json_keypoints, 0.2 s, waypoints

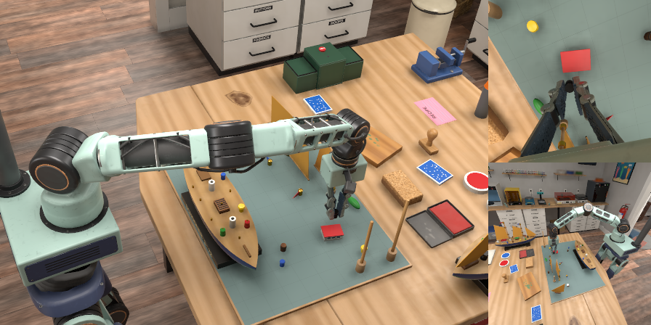R 646 -157 62, 1 0 -100, -99 15 -1, 15. Base. Camera -90 -999 1254, 35 64 -69, 89 -46 3
{"arm": {"points": [644.9, -156.4, 182.3, 662.9, -159.5, 62.4, 628.7, -154.3, 62.1]}, "base": [0.0, 0.0, 0.000]}

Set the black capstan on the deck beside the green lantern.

{"arm": {"points": [601.1, -156.7, 202.3, 610.9, -157.8, 82.3, 591.1, -154.8, 82.3]}, "base": [0.1, 0.3, 0.000]}
